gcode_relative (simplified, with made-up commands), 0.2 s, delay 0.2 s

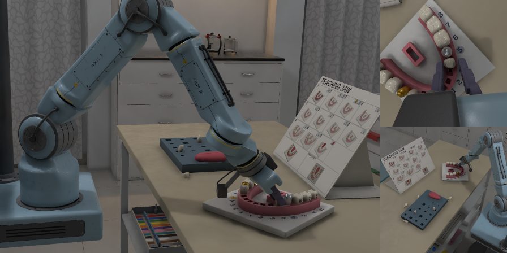R 556 -279 61, 62 1 -79, 2 -100 0, 27. Base. Camera 41 -1372 494, 26 94 -23, 96 -26 3

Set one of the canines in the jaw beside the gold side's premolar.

G91 G1 X-0.6 Y0.3 Z27.2 A0.3 B4.1 C0.3 S26.7
